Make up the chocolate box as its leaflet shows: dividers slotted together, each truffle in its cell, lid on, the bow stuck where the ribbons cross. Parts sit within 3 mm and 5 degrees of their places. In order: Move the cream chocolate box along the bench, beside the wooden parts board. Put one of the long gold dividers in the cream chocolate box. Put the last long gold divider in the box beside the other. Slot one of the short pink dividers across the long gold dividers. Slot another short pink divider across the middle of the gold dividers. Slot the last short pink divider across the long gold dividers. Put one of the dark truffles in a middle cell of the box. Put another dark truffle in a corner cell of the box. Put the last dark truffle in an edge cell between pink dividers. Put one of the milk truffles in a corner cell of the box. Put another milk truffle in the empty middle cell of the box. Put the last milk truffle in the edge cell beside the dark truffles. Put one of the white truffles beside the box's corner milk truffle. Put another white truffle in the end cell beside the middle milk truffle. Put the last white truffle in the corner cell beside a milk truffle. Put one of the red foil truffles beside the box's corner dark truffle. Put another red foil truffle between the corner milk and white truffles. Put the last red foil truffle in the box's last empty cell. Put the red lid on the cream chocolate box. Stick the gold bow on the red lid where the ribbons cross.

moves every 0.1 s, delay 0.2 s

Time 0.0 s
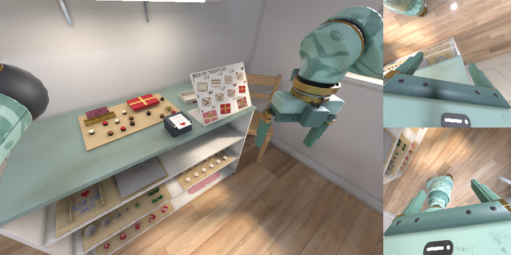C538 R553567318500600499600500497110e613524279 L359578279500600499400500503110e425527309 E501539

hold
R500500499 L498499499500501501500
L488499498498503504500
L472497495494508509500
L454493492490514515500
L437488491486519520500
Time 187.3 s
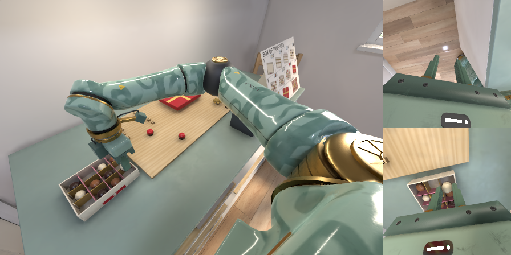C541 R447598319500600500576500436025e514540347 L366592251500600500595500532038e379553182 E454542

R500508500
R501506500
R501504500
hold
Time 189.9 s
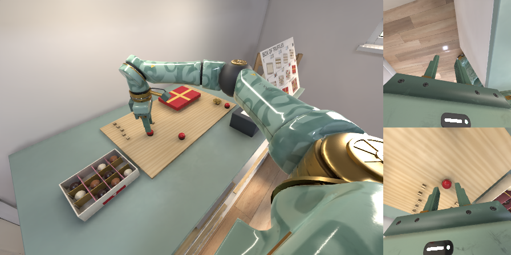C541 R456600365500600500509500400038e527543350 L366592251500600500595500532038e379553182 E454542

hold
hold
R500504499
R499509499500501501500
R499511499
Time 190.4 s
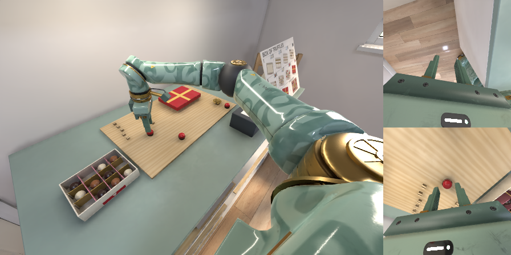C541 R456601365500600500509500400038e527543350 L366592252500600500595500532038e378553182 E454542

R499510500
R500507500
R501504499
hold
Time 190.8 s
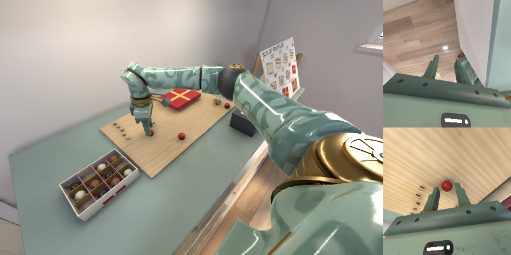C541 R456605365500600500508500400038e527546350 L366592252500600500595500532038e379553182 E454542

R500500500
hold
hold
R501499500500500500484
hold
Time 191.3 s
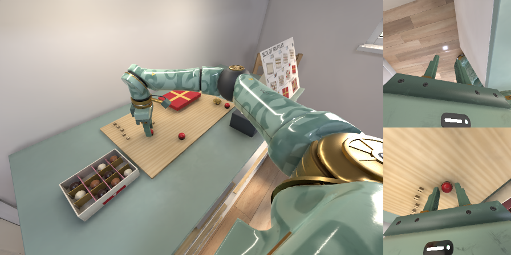C541 R456606365500600500508500400038e527546350 L366592252500600500595500532038e379553182 E454542

hold
hold
R500498499
R500488499
R499477497500502500500
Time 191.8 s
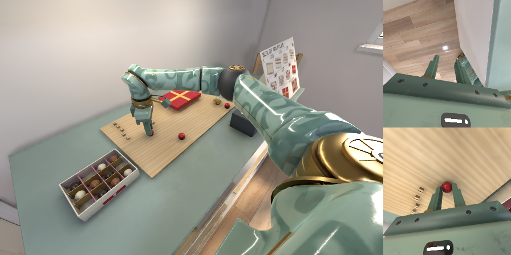C541 R456606365500600500508500400025e527546350 L366592252500600500595500532038e379553182 E454542

R492471487500508500500
R481469474500514500500
R471478461499518499500
R464489452499521499500
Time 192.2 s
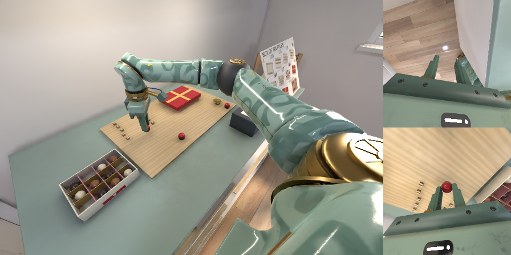C541 R451594359499600500497500400025e524540349 L366592252500600500595500532038e378553182 E454542

R462496449500522500500e461507486
R462499449500521501500
R461500448499521500500
R462501449500521500500
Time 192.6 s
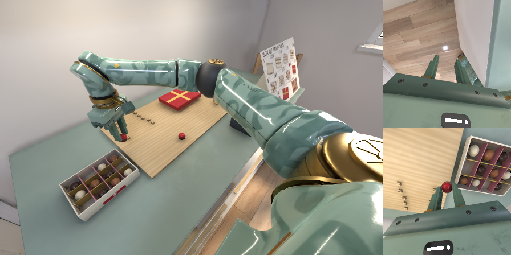C541 R435591338500600500465500406025e507542343 L366592251500600500595500532038e378553182 E454542

R467506455500518501500
R474510464500515501500
R485513479500511501500
R493512491500506501500
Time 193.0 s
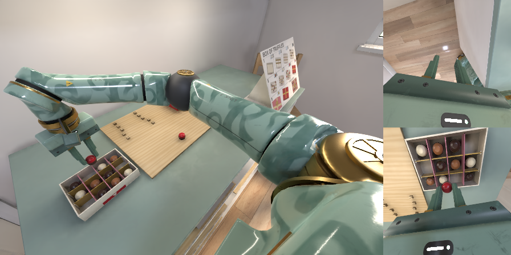C541 R420594319500600500440500420025e490544333 L366592251500600500595500532038e379553182 E454542

R498507498
hold
R501500500500500500500
hold
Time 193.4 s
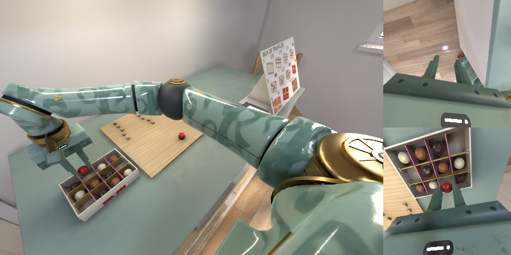C541 R418597316500600500436500423025e489547331 L366592251500600500595500532038e379553182 E454542

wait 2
R501504500
R501510501
R500512501
R500510500
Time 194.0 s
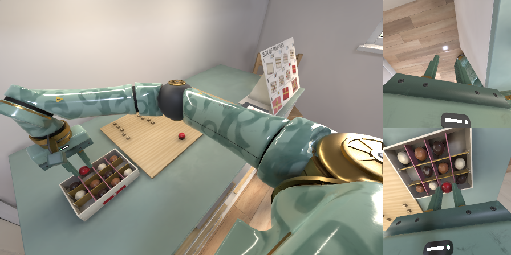C541 R418600317500600500436500423025e489548331 L366592251500600500595500532038e379553182 E454542

R500507499
R501504500
R501502500
hold
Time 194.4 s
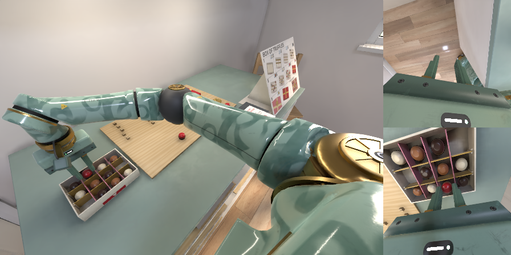C541 R418603317500600500436500423025e489550331 L366592251500600500595500532038e379553182 E454542

hold
hold
R500499499500500500513
hold
hold
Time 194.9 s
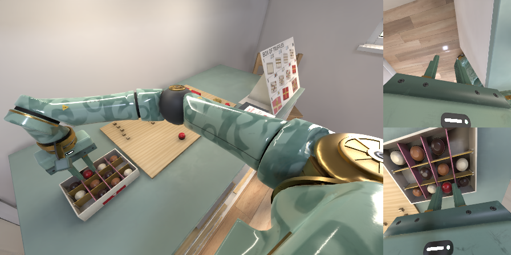C541 R418604317500600500436500423027e489550331 L366592251500600500595500532038e379553182 E454542

hold
R501495500
R502487501
R510482508e509494509
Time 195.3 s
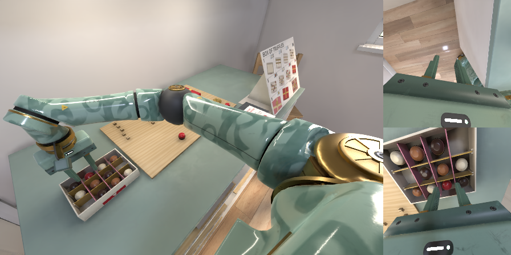C541 R418603317500600500436500423038e489550331 L366592251500600500595500532038e379553182 E454542

R525483519
R538488529
R545494535
R549498538
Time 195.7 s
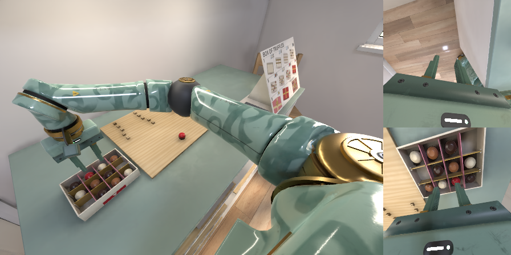C541 R427596324499600500436500423038e499547338 L366592251500600500595500532038e379553182 E454542

R551499539
R550500538
R549500538
R550500539
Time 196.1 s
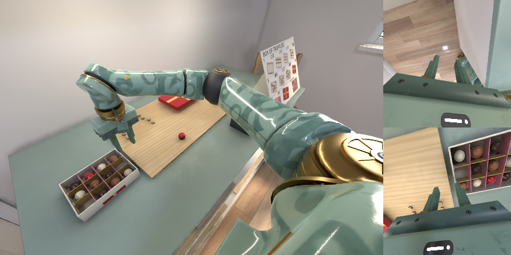C541 R449596340499600500436500423038e521546348 L366592251500600500595500532038e378553182 E454542

R550500539
R550500538
R549500538
R549500538
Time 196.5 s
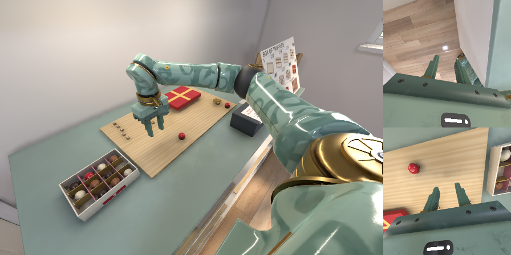C541 R471596357499600500436499423038e544545351 L366592251500600500595500532038e378553182 E454542

R550500539
R550500539
R549499538
R549499538
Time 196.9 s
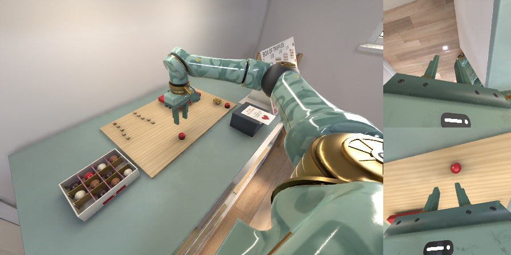C541 R493596374500600499436499423038e561543348 L366592251500600500595500532038e378553182 E454542

R549499538
R549500538
R549500538501500500500
R548500538
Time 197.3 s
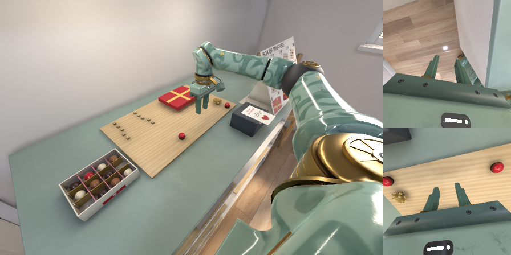C541 R515596391500600499436499423038e571542345 L366592251500600500595500532038e378553182 E454542

R549500538
R545502535
R538505531
R527507522
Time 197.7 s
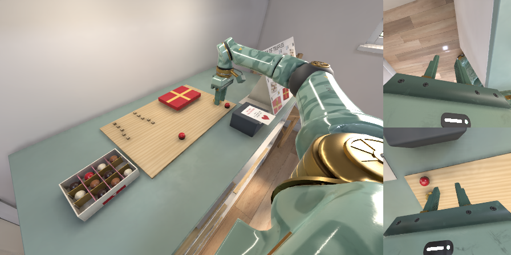C541 R537596407500600499436499423038e573542344 L366592251500600500595500532038e378553182 E454542

R515509512
R506508505
hold
hold
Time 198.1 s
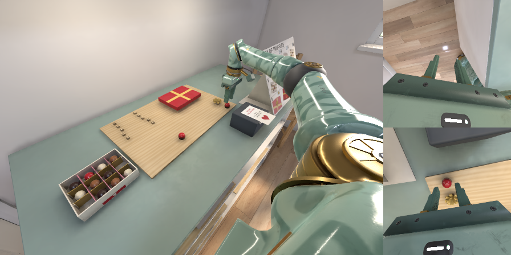C541 R545600413500600499436499423038e571543345 L366592251500600500595500532038e378553182 E454542

hold
hold
hold
R499504499
R499508498500501501500
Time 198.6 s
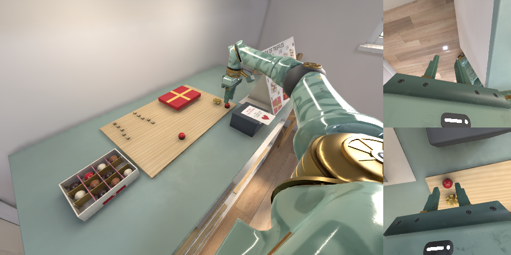C541 R545600413500600500436500423038e571543345 L366592251500600500595500532038e378553182 E454542

R500510499
R500509500
R500506499
R500503499
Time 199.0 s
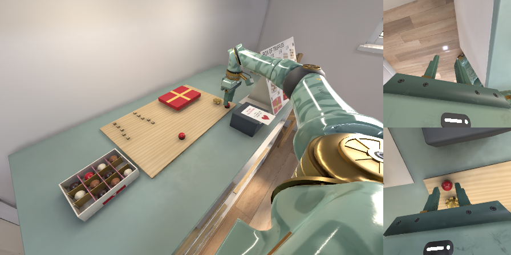C541 R545604413499600500435499424038e571544345 L366592251500600500595500532038e378553182 E454542

hold
R500500500
hold
hold
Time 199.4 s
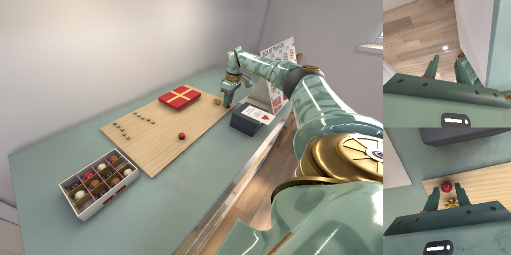C541 R545605413499600500435499424038e571545345 L366592251500600500595500532038e378553182 E454542

R501500499500500500484
hold
hold
hold
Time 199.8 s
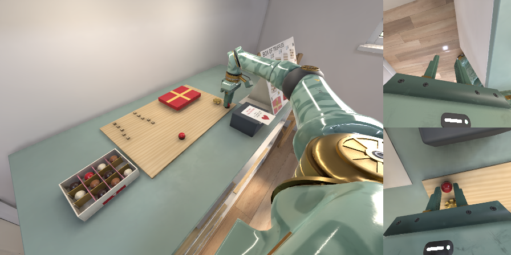C541 R545605412499600500435500424026e571545345 L366592251500600500595500532038e378553182 E454542

R500498500
R500490500
R499480498501499500500
R491472491501493500500
R481470482500487500500
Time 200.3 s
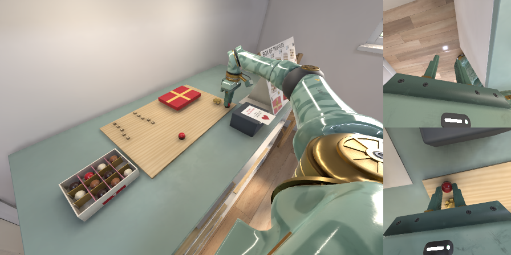C541 R544602412499600500435500424025e572543345 L366592251500600500595500532038e378553182 E454542

R468477472500484499500
R458487464499482500500
R455495460499480500500
R454498459499480500500
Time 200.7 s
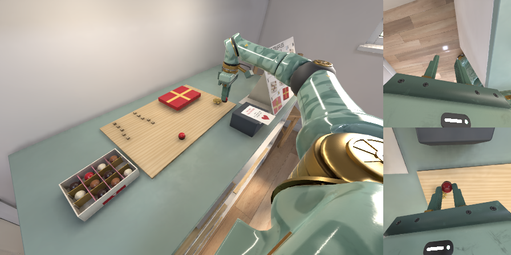C541 R533592404500600501452501412025e575541343 L366592251500600500595500532038e378553182 E454542

R454500459499481500500
R453500459499480500500
R453500459499480500500
R453500459499481501500
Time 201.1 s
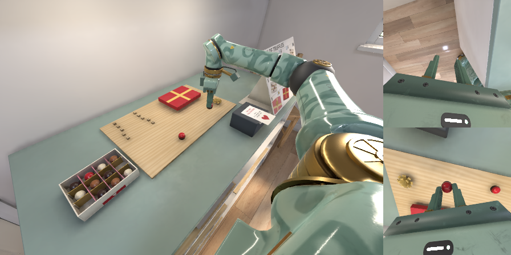C541 R513591386500600501480501402025e571541345 L366592251500600500595500532038e378553182 E454542

R454500459500481501500
R454499459500480500500
R453499459500480500500
R453499460500481500500
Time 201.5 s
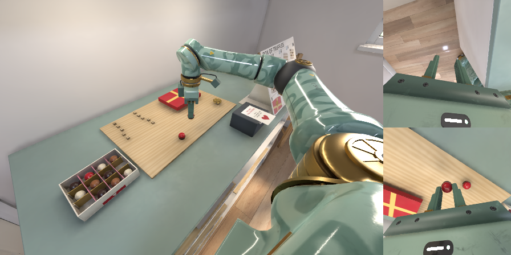C541 R492591369500600501509501400025e560542349 L366592251500600500595500532038e378553182 E454542

R454500460499481500500
R454500460499481500500
R455499461500481501500
R455499461500481501500
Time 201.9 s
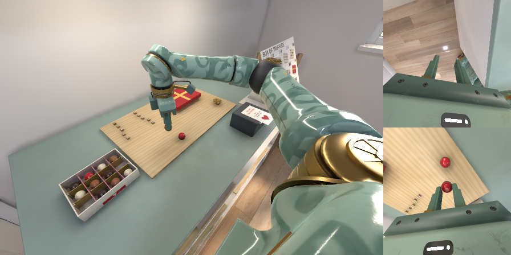C541 R471591352501600500538500408025e540542351 L366592251500600500595500532038e378553182 E454542

R455500461500481501500
R456502462500482501500
R462506467500484500500
R471510474500487500500
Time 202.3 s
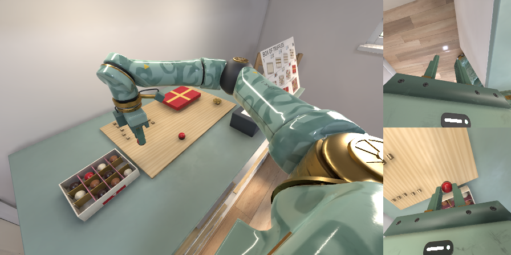C541 R451591335500600500563500423025e519541348 L366592251500600500595500532038e379553182 E454542

R482511484500491501500
R493511494500495501500
R499507498
hold
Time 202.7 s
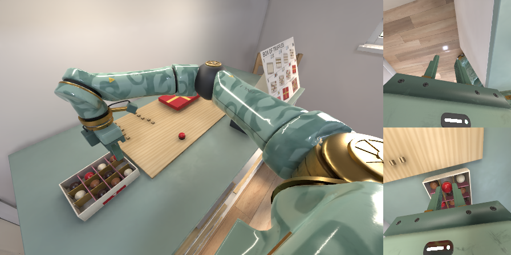C541 R440596326500600500576500435025e509543344 L366592251500600500595500532038e379553182 E454542

hold
hold
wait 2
R500505500
R499510499
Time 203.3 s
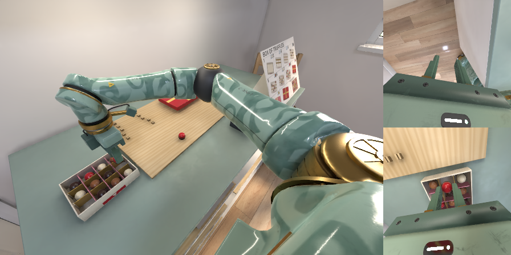C541 R439597326500600500576500436025e509543344 L366592251500600500595500532038e379553182 E454542

R499512499
R500510500500500501500
R500508500
R501505500
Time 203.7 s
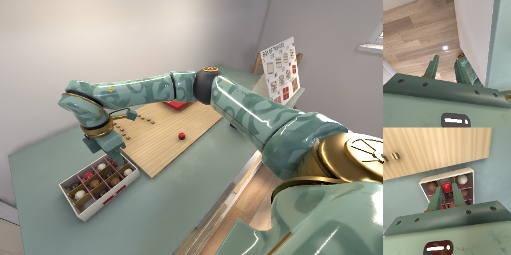C541 R439601325500600500576500435025e509546344 L366592251500600500595500532038e379553182 E454542

hold
hold
R500499499
hold
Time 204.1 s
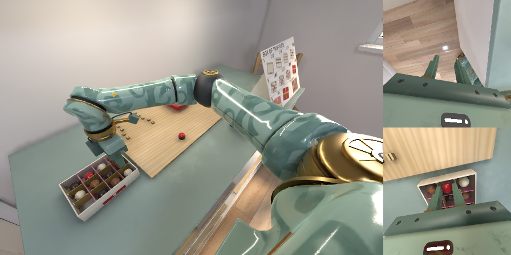C541 R439603326499600500576500436025e509547344 L366592251500600500595500532038e378553182 E454542

hold
hold
R500499499
R500499498
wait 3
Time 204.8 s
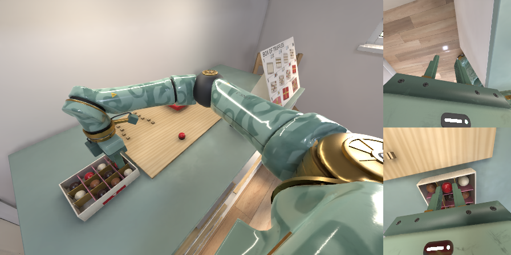C541 R439603325499600500576500436025e509547344 L366592251500600500595500532038e379553182 E454542

R501500500500500500513
hold
hold
hold
R501495500
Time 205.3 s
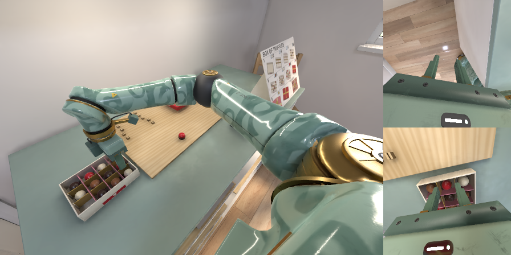C541 R439603325500600500576500436038e509547344 L366592251500600500595500532038e379553182 E454542

R501487500
R510483506
R524484516
R537488526
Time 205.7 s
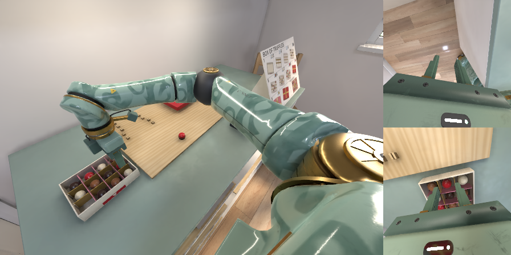C541 R441599326500600500576500436038e511544345 L366592251500600500595500532038e379553182 E454542

R546493532
R550497534
R551499535
R550500534
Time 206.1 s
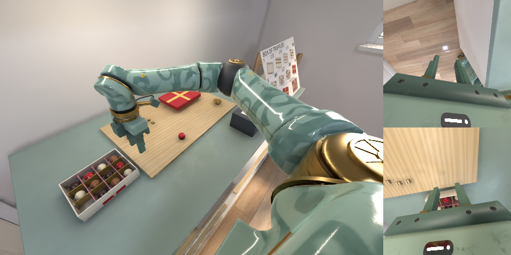C541 R459596339499600500576501436038e532541351 L366592251500600500595500532038e379553182 E454542

R550501534
R546503531
R539505527
R528507520501500499500
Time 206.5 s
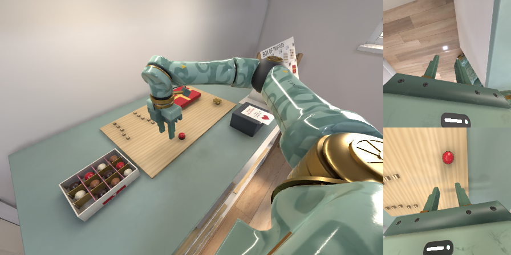C541 R481596353499600499576500436038e554541350 L366592251500600500595500532038e378553182 E454542

R516509511
R507508504
hold
hold
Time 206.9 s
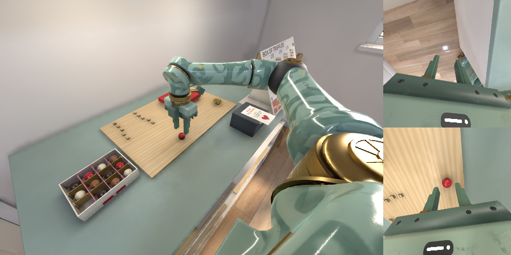C541 R489600359500600500577500436038e561542348 L366592251500600500595500532038e379553182 E454542

hold
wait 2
R499504500
R498509499
R499510499
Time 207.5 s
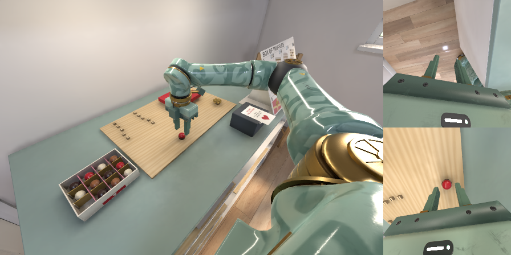C541 R489600359500600500577500436038e561542349 L366592251500600500595500532038e378553182 E454542

R500509499
R500506500
R500504500
hold
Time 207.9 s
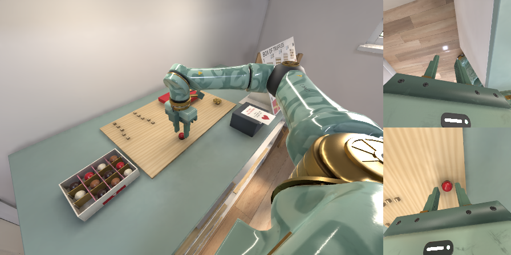C541 R488604359500600500577500436038e560544349 L366592251500600500595500532038e378553182 E454542

hold
hold
R500500499500500500483
hold
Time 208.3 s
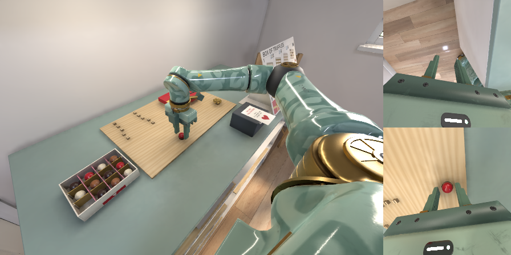C541 R488605359500600500577500436038e560544349 L366592251500600500595500532038e378553182 E454542

hold
hold
R501494500
R501483500
R495474493
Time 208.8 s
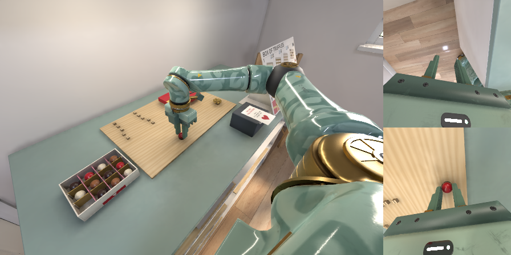C541 R488605359500600500577500436025e560544349 L366592251500600500595500532038e378553182 E454542

R485469482
R473473471
R464484461
R459494454
